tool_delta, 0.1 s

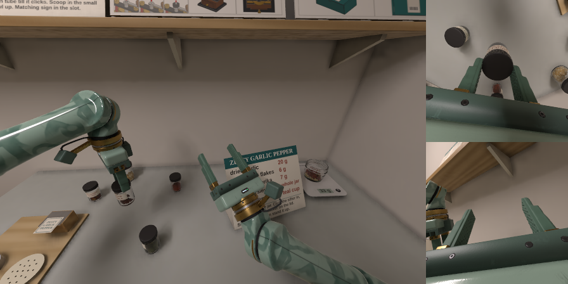R 12 211 325, -46 -52 72, 84 0 54, 77. L -263 313 337, 0 100 -1, -71 0 71, 46. Base. Camera 507, 0 48 88, 100 0 0

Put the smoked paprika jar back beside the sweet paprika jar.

R500500500500500500500 L468533532499500480490 B500500500
